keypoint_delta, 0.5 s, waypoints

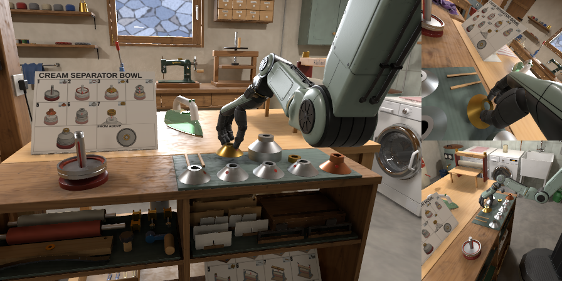R 76 271 866, 0 100 0, -71 0 71, 33, tips 28 37 150, 30 87 151, 5 91 150, -16 92 145. Camera 1199, 0 30 95, 100 -2 0

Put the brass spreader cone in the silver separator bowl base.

R461406485487500507515500492t501511497i499490498m500500500r500500500
